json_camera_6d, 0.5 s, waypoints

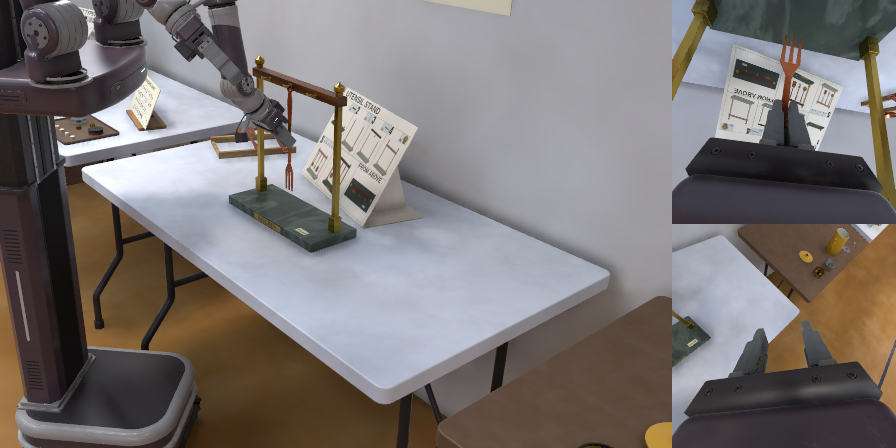R -198 -287 1451, 69 73 2, 0 3 -100, 48. L -124 -214 1943, 49 51 70, -63 -34 69, 9. Base. Camera 1622, 3 -91 -42
{"right": {"position": [-0.198, -0.287, 1.451], "rotation": [0.726, -0.687, -0.024, -0.005, 0.029, -1.000], "gripper": 0.048}, "left": {"position": [-0.124, -0.214, 1.943], "rotation": [-0.598, 0.786, -0.156, -0.634, -0.345, 0.693], "gripper": 0.009}, "base": [0.000, 0.000, 0.000]}

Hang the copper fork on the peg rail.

{"right": {"position": [-0.198, -0.287, 1.451], "rotation": [0.726, -0.687, -0.022, -0.004, 0.027, -1.000], "gripper": 0.048}, "left": {"position": [-0.124, -0.214, 1.943], "rotation": [-0.598, 0.787, -0.155, -0.634, -0.345, 0.693], "gripper": 0.036}, "base": [0.000, 0.000, 0.000]}
